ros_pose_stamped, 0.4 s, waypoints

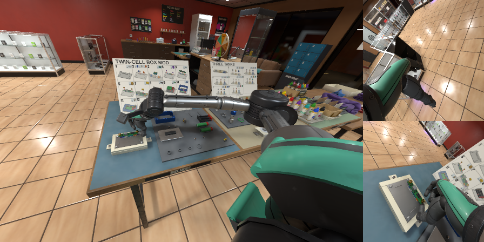R 536 -194 35, 5 0 -100, 99 16 5, 15, tips 17 25 107, 17 68 108, 6 43 74, -10 40 66, -21 39 59. L 477 359 298, 0 0 -100, -85 -53 0, 96, tips 15 12 123, 21 -106 124, 4 -106 125, -13 -107 122, -28 -104 102. Base. Head -40 30. Camera 130 -59 399, 59 -56 -59, -64 -76 9
right_pose: {position: {x: 0.5360, y: -0.1937, z: 0.0347}, orientation: {x: 0.646, y: 0.763, z: 0.016, w: 0.021}}
right_gripper: {position: 0.0155}
right_thumb: {thumb_x: 0.0174, thumb_y: 0.0254, thumb_z: 0.1066}
right_index: {index_x: 0.0171, index_y: 0.0682, index_z: 0.1077}
right_middle: {middle_x: 0.0063, middle_y: 0.0435, middle_z: 0.0738}
right_ring: {ring_x: -0.0103, ring_y: 0.0404, ring_z: 0.0659}
right_little: {little_x: -0.0211, little_y: 0.0393, little_z: 0.0592}
left_pose: {position: {x: 0.4770, y: 0.3593, z: 0.2977}, orientation: {x: -0.875, y: 0.485, z: -0.001, w: 0.000}}
left_gripper: {position: 0.0960}
left_thumb: {thumb_x: 0.0151, thumb_y: 0.0120, thumb_z: 0.1231}
left_index: {index_x: 0.0211, index_y: -0.1057, index_z: 0.1242}
left_middle: {middle_x: 0.0040, middle_y: -0.1062, middle_z: 0.1253}
left_ring: {ring_x: -0.0125, ring_y: -0.1069, ring_z: 0.1215}
left_little: {little_x: -0.0281, little_y: -0.1044, little_z: 0.1022}
base: {forward: 0.0000, left: 0.0000, turn_left: 0.000}
head: {pan: -0.704, tilt: 0.522}

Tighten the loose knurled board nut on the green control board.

right_pose: {position: {x: 0.5370, y: -0.1926, z: 0.0349}, orientation: {x: 0.537, y: 0.843, z: 0.015, w: 0.021}}
right_gripper: {position: 0.0157}
right_thumb: {thumb_x: 0.0173, thumb_y: 0.0250, thumb_z: 0.1063}
right_index: {index_x: 0.0170, index_y: 0.0685, index_z: 0.1078}
right_middle: {middle_x: 0.0063, middle_y: 0.0437, middle_z: 0.0735}
right_ring: {ring_x: -0.0103, ring_y: 0.0404, ring_z: 0.0654}
right_little: {little_x: -0.0214, little_y: 0.0393, little_z: 0.0585}
left_pose: {position: {x: 0.4770, y: 0.3594, z: 0.2976}, orientation: {x: -0.875, y: 0.484, z: -0.001, w: 0.000}}
